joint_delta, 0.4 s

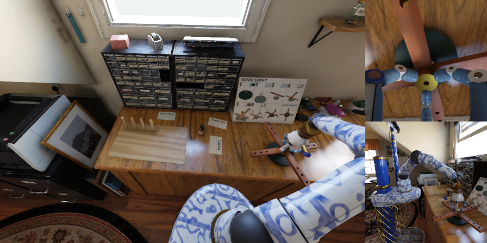R joints 56 58 40 81 -41 55 -76, 533 -289 71, 2 0 -100, 36 93 1, 30, tips 0 -23 131, 20 11 132, -20 12 132. Torso joints 516. Base. Camera 13 171 784, 61 16 -78, 26 -97 0

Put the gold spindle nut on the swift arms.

R442472398493608470953485t500504498i491496496m508496495 B500500500
